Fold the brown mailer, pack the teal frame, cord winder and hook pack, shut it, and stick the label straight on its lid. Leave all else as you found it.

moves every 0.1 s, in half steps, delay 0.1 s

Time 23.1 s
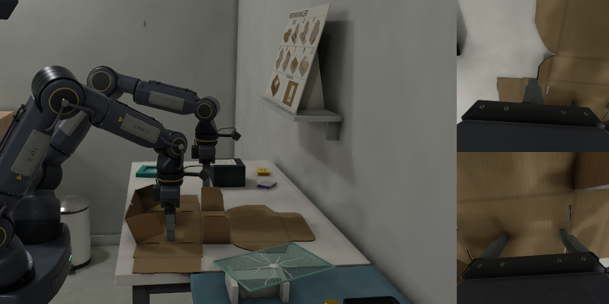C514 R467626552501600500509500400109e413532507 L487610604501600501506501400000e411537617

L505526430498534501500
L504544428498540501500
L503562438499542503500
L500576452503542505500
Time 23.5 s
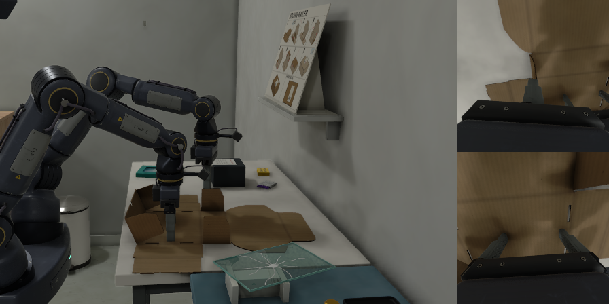C514 R467626552502600500509500400109e413532507 L488611592502600499484500401000e413538614

L503556460500542500500
L500544467500544500540
L499528484500568500540
L498512494500596500540
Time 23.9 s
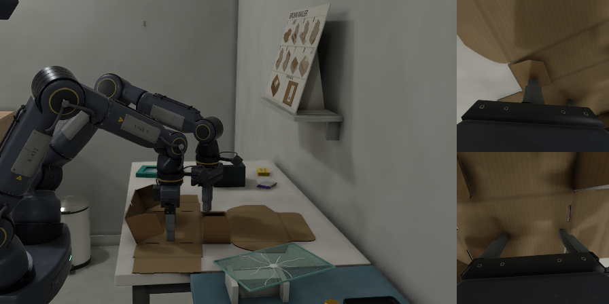C514 R467626552501600500509500400109e413532507 L489624584500600500447500415000e419543611

L500500500500610500540
L498498501500606500540
L499490503500582500540
L501482509500556500540
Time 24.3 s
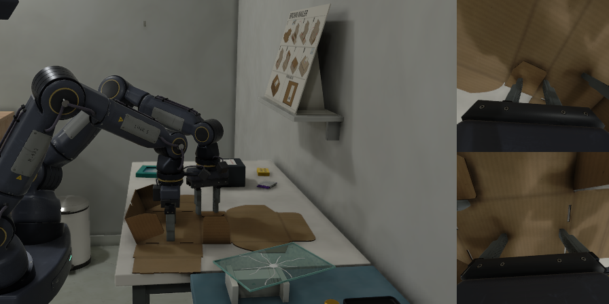C514 R467626552501600500509500400109e413532507 L489624585500600500406500465049e420544615

L502478518500538500540
L500480526500530500539
L499484534500518500500
L496488538
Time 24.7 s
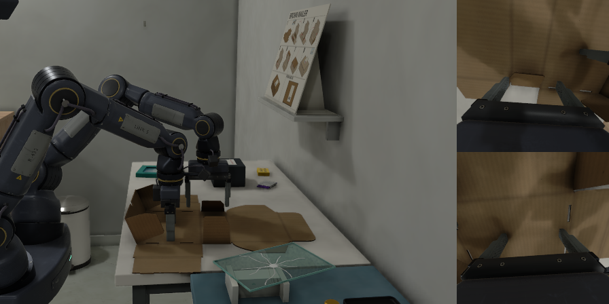C514 R467626552501600500509500400109e413532507 L489620589500600500400500491107e419544619

L492492532
L489494524
L485494510
L482490502
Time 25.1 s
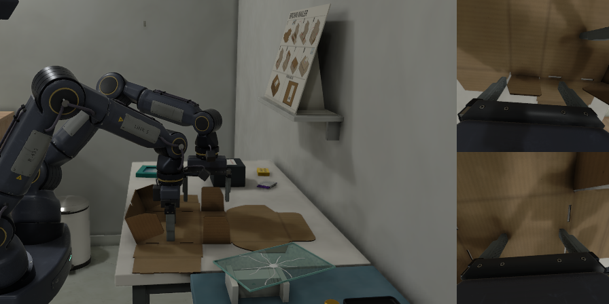C514 R467626552501600500509500400109e413532507 L488618595500600500400500492109e417543622

L480484499499500503500
L479476497
L475474498499500506500
L471474495500500507500
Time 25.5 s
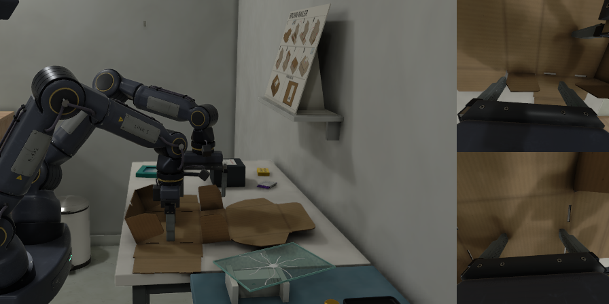C514 R467626552501600500509500400109e413532507 L484614595500600500400500492110e414540623

L465474494499500510500
L460476493499500510500
L453478494500500512500
L450482497500500512500
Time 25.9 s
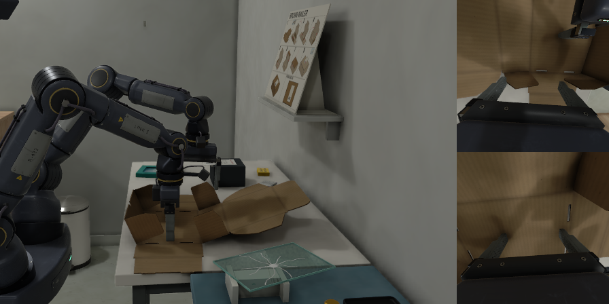C514 R466626552500600500510500400109e413532507 L479609594496600500400496492110e410538624

L449488495499500513500
L449494495500500514500
L449500495500500514500
L452504496499500513500
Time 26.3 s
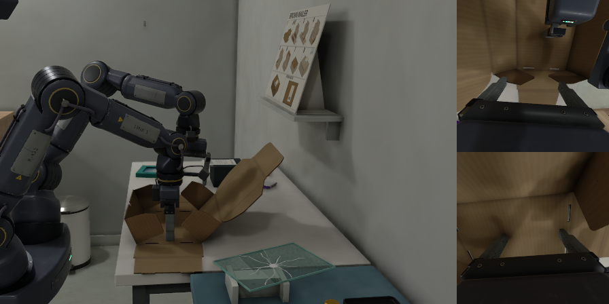C514 R466626552501600500510500400109e413532507 L469605593490600500401490492110e404534625

L455510496
L457516497499500506497
L469518496500500500500
L482520498501500494485
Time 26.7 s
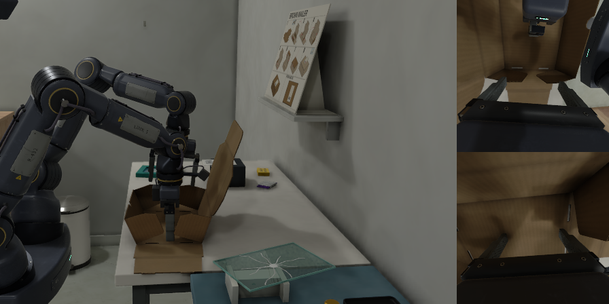C514 R466626552501600500510500400109e413532507 L462606593489599499401489492109e400532627

L494518499501500494500
L502518499501500494472
L507514500499500496500
L504512499501500494487
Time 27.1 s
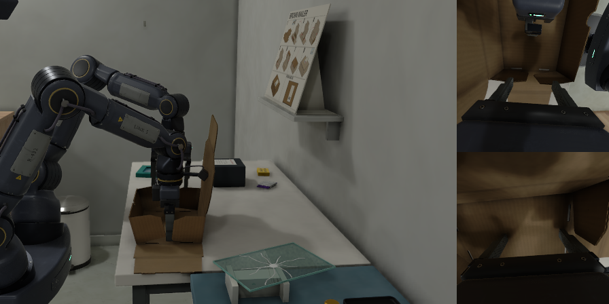C514 R466626552501600500510500400109e413532507 L461608593495600500400495492081e397531627

L507514500501500494500
L504512499501500494490
L504514499
L503512501499500498500
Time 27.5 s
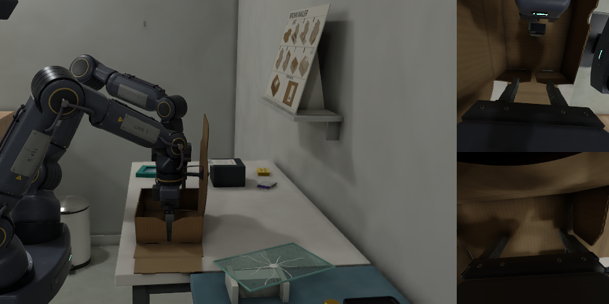C514 R466626552501600500510500400109e413532507 L463609593500600500400500492058e396530627

L502518499500500500497
L500524500
hold
L500522500
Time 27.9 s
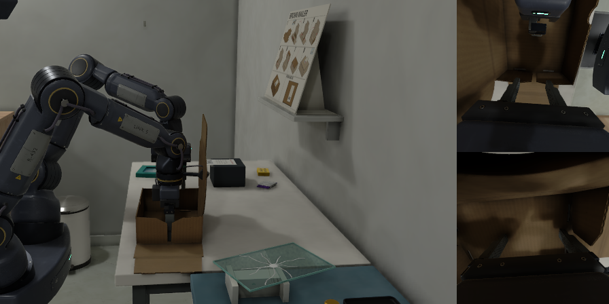C514 R466626552501600500510500400109e413532507 L463610593502600500400502493054e395530628

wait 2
R498498497498504501460
R497470499499504503460
R500432493500504500460
R502408482500502500460
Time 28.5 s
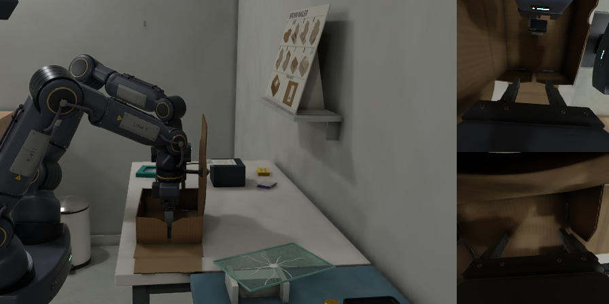C514 R466623552500600500508500400100e412532506 L463610593501600500400501493054e395530628

R504398462500500500470
R507406441500500500500
R511438407
R514474379
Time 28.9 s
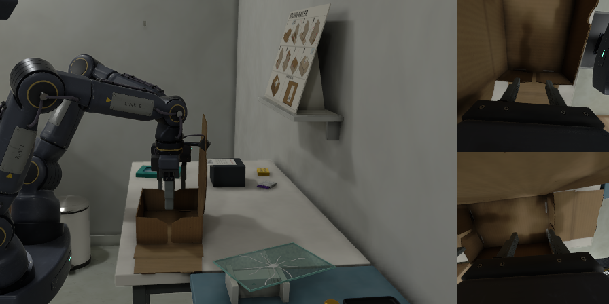C514 R467603543501600501508500400063e405528500 L463610593502600500400502493054e395530628

R515500366
R515510369
R518522369
R517536372
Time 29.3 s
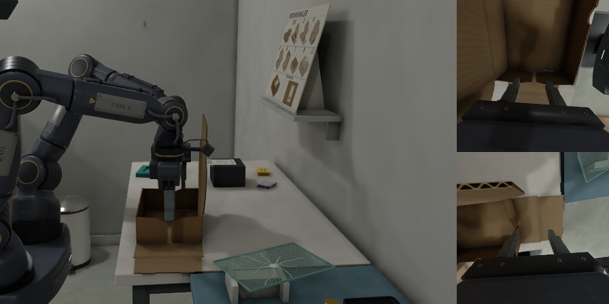C514 R470603516500600501508501400063e400527489 L463610593502600500400502493054e395530628

R516544378
R514548379
R512554401
R510564427
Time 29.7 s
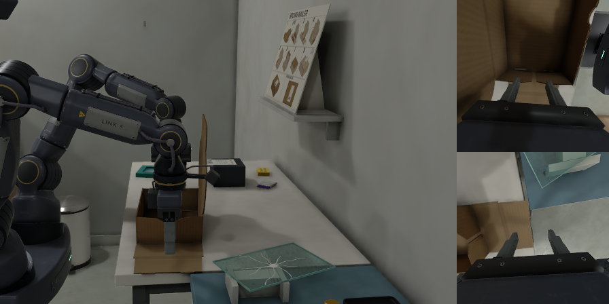C514 R474614488500600501508501400063e400529482 L463610593502600501400502492054e395530628

R505564463
R501556490
R501534502
hold
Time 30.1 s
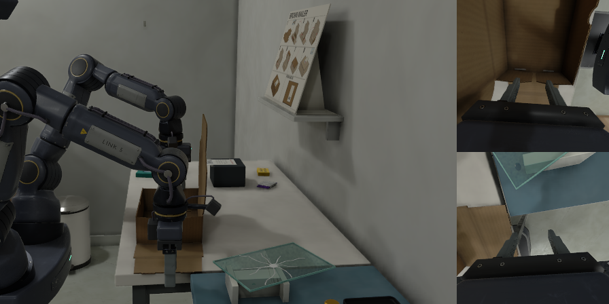C514 R475625483500600500508500400063e405531481 L463610593502600501400502492054e395530628

R501500502
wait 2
R504502502500498500500
R509506503500496500500
R509510503
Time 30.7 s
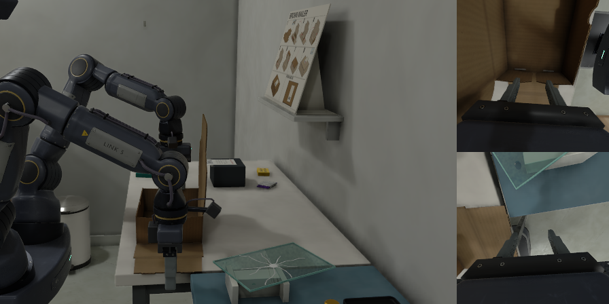C514 R475625484500600500508500400063e405532481 L463610593502600501400502492054e395530628

R502508503
R498506508
R498500516
R498490516
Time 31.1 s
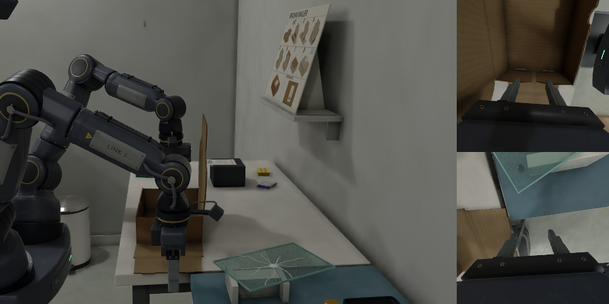C514 R476627484500600500509500400063e407532482 L463610593502600501400502492054e395530628

R499480510
R499470513500498500500
R498466518
R496464524
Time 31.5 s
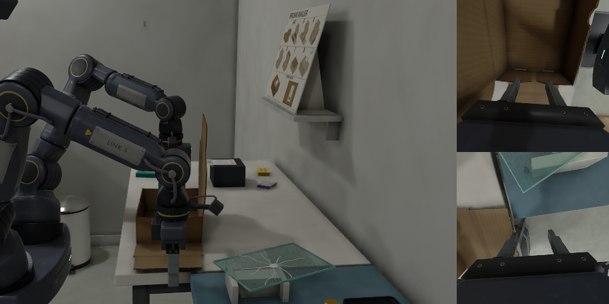C514 R476624485500600499510499400062e405531482 L463610593502600501400502492054e395530628

R498462530
R498462537
R497466543
R497472550
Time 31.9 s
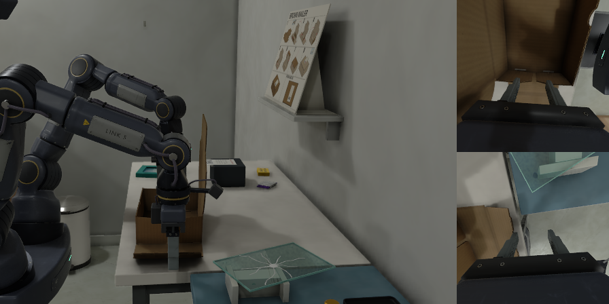C514 R475616489500600499510499401062e403530483 L463610593502600501400502492054e395530628

R496482553
R496498553
R496508553502500499500
R497486554502500489500
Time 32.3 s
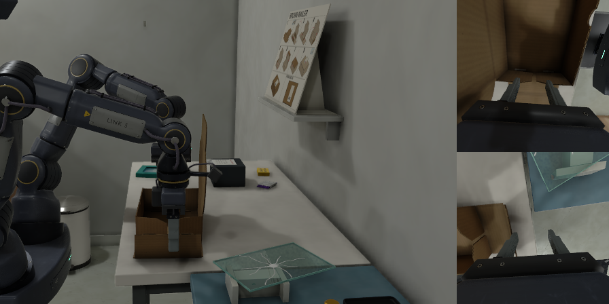C514 R475611498500600500510500401063e401529485 L463610593502600500400502492054e395530628

R497456564502500477500
R498446573502500470500
R497456580503500472500
R497472588503500472500
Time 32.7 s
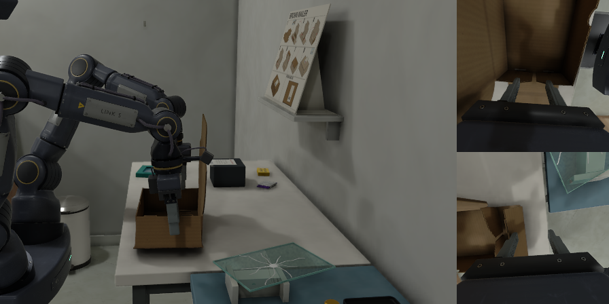C514 R474604512516599501510499401063e393526486 L463610593502600500400502492054e395530628

R498488592505500471500
R499506587505500471500
R501520578503500472500
R502532558502500475500
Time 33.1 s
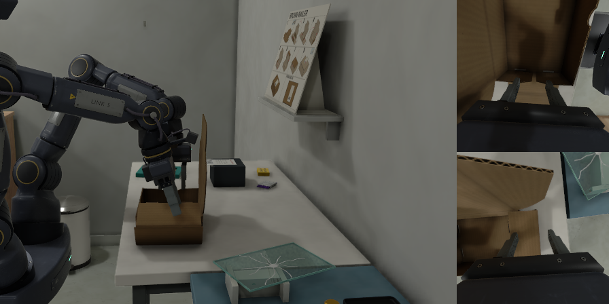C514 R474602528534594503510500400063e390525487 L463610593502600500400502492054e395530628

R503538538501500480491
R503546522502500489500
R502550511501500497477
R502552499500500500500
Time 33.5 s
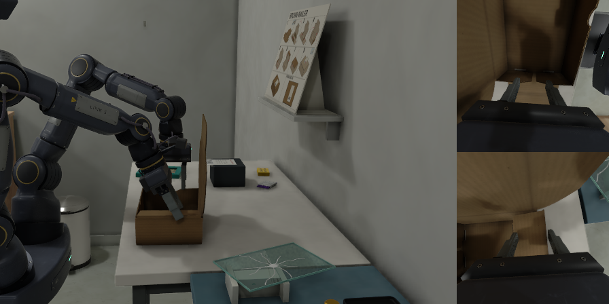C514 R474609538547588504510500400063e392524491 L463610593502600500400502492054e395530628

R502550492500500500479
R500544488
R500538493501500502497
R500532493
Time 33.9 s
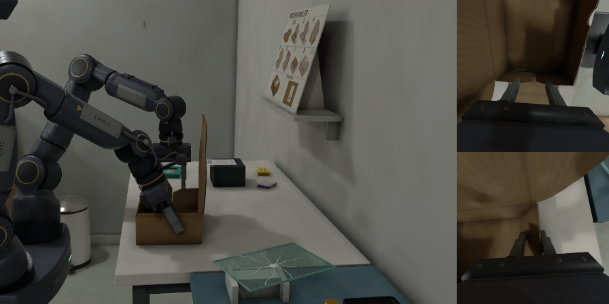C514 R474619537547588505510500401030e395525493 L463610593502600500400502492054e395530628

R501530494498500501500
R500524493
R500518493498500501490
R500518486
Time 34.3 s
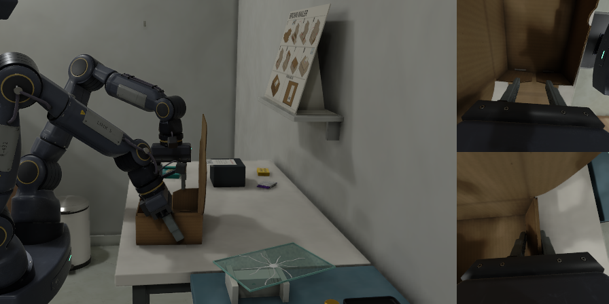C514 R474623537547588505511500401028e397525495 L463610593502600500400502493054e395530628

R501518487500500500490
R501516487500500500490
hold
R501514494501498497497
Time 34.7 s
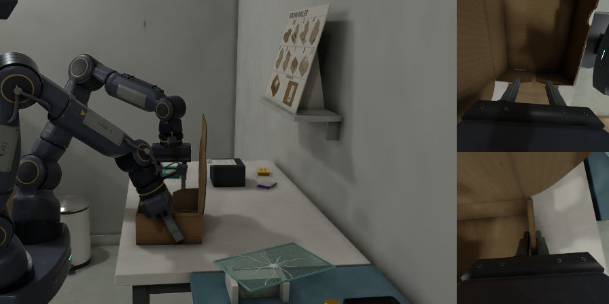C514 R475623535546589504509500400012e397525494 L463610593502600500400502493054e395530628

hold
R499514496500500500497
hold
R501512497
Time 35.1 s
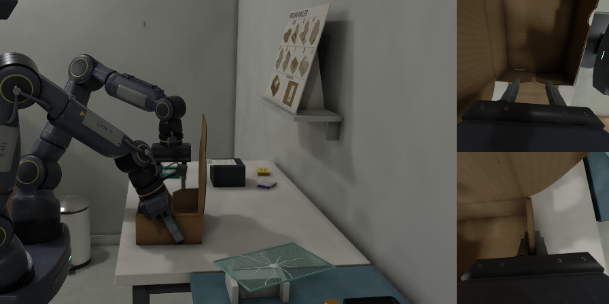C514 R475624534547588504510500400009e397525494 L463610593502600500400502493054e395530628

hold
hold
R501512497500500500496
hold
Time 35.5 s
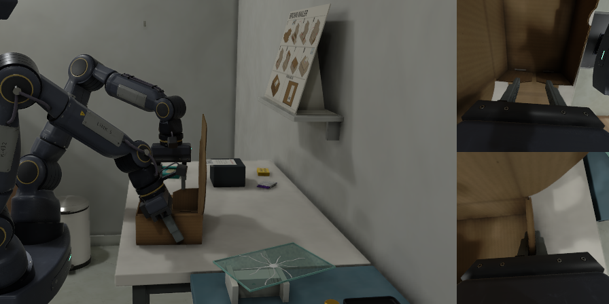C514 R475624534547588504510500400009e397525494 L463610593502600500400502493054e395530628

R501514497
R499520496500500500509
R501526494 L498514501
R500532493 L498494501
R502536492 L497476509499488503509
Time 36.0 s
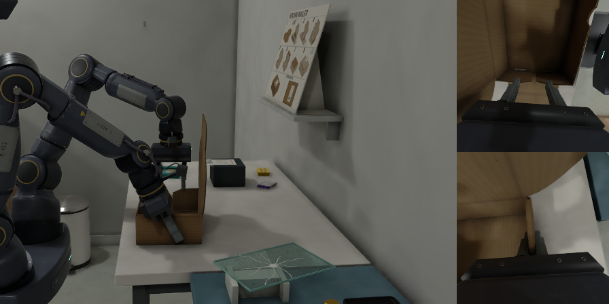C514 R474624534546589504510500400009e397525494 L463609593501600500400501493055e396530628

R503534491 L496468527498464501500
R503532491 L493474545500442500500
R503532491 L494484557500430500500
L492488560500430500500
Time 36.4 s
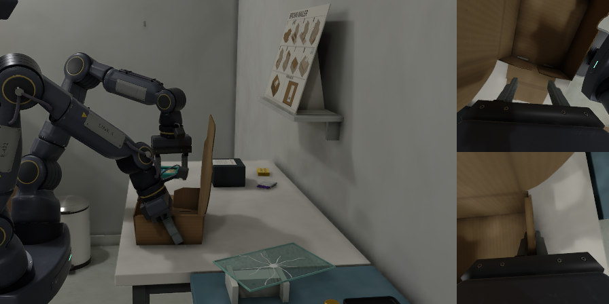C514 R474625534544590505510500400010e398526494 L462604599501600500407501464063e392529629

L494498568501432502500
L496506579501430502500
L498516585500430500500
L498520585500430500500
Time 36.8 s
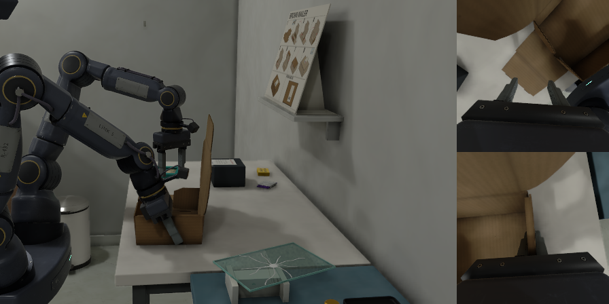C514 R474625534544590505510500400009e398526494 L461604615500600500436500423063e387528631

R505530490499500491500 L499524587500430500500
L500524588500430500500
L498524585500432500500
L499532575502438499500
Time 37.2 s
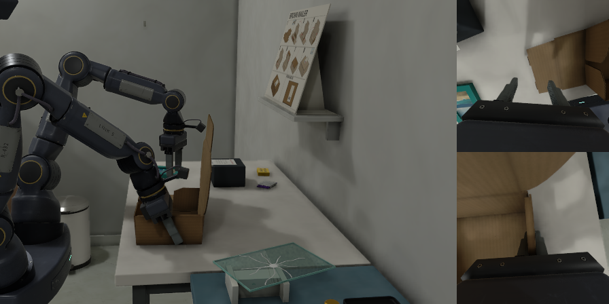C514 R474625534543590505510500400009e398526494 L460609633500600500481500402063e385528633

L499550553502454499500
L499564532500474500500
L499564510500490500500
L500550500
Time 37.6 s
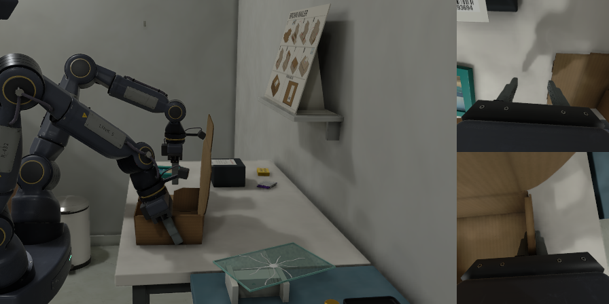C514 R474625534543590505510500400009e398526494 L460622643500600500510500401063e389530635

L501528497
hold
hold
L501498497
hold
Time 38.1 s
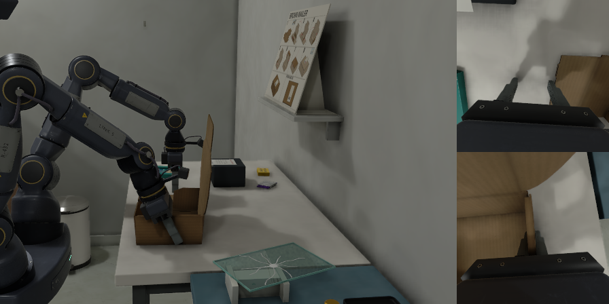C514 R474625534543590505510500400009e398526494 L460625643500600500510500401063e391531635

hold
L503498498
hold
hold
hold
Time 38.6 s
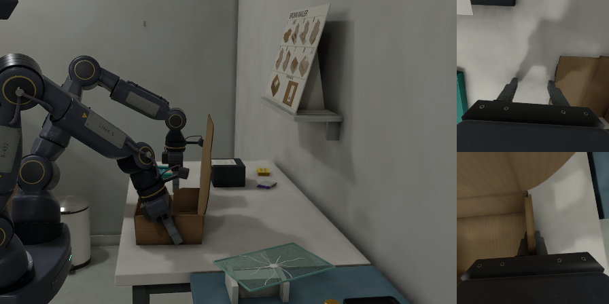C514 R474625534543590505510500400009e398526494 L460625643500600500510500401063e391531635

R504520495 L499504498
R504514499 L499508498501500502500
R504512499 L499510498
L499508498
R503512498 L499504491
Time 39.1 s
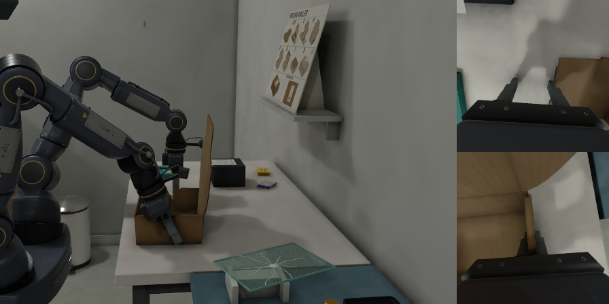C514 R474625534543590504511500401009e398526494 L460627642500600500510500401063e392532635

L500500486
L499492484
L500480488
L500470486
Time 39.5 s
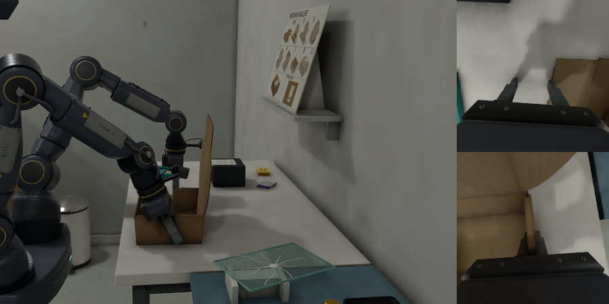C514 R474625534543590504511500401009e398526494 L460626641500600501510501401062e391531635

L501466483
L502462477
L502462470
L502464463
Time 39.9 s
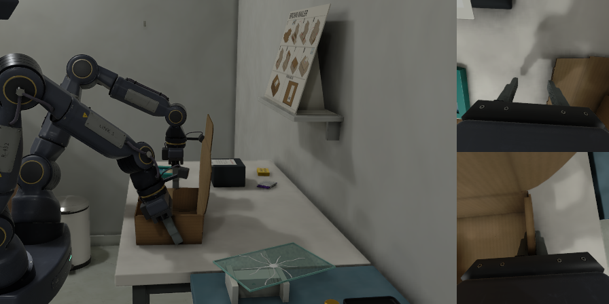C514 R474625534543590504511500401009e398526494 L461619639499600501511501401062e389530634

L503468457
L503474450
L504482445
L503498446
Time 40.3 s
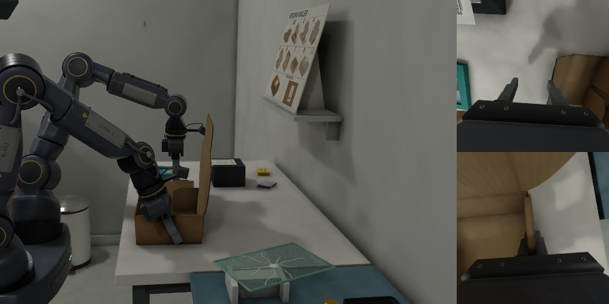C514 R474625534543590504511500401009e398526494 L461612634500600501511501401061e387529633

L504508447499502498500
L507488445501502487500
L509456437502502477500
L511448429503500472500
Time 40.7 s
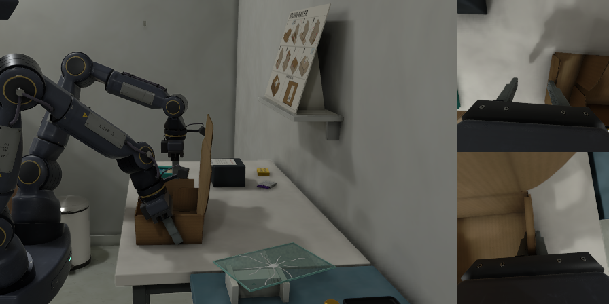C514 R474625534543590504511500401009e398526494 L463611623503600501510500400062e387528631

L511456421503500472500
L514470412502500470500
L514488412502500470500
L515506416500500471500
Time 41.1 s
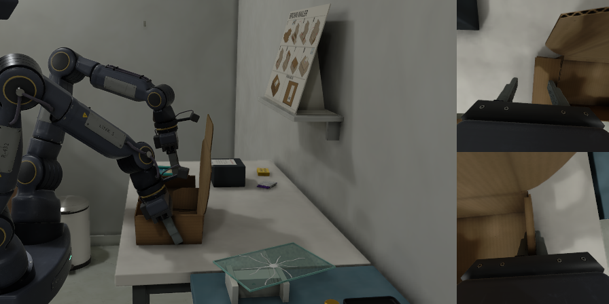C514 R474625534543590504510500401009e398526494 L465602607523597503510501400062e379525628

L513520425501500473500
L512532445502500477500
L510540460503500479491
L506544480501500487500
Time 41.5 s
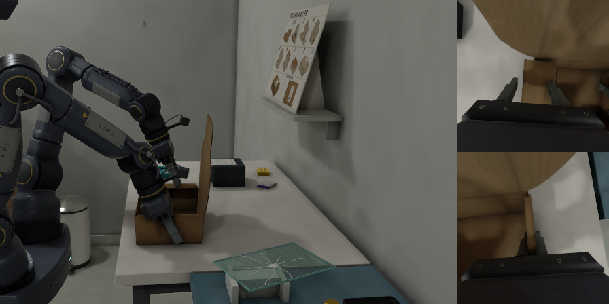C514 R474625534543590505510500401009e398526494 L468605592542591505510500401063e380524625

L502548492499502496477
R503512498 L499550503
L499550510500500500482
L498544511
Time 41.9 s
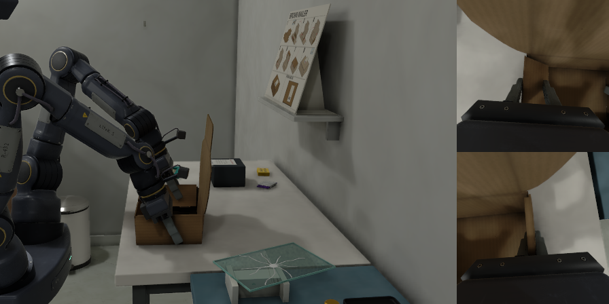C514 R474625534543590504510500401009e398526494 L469615589547588505509500400040e383525622

L497540507499500503497
L497534507
L498530504
L497524507
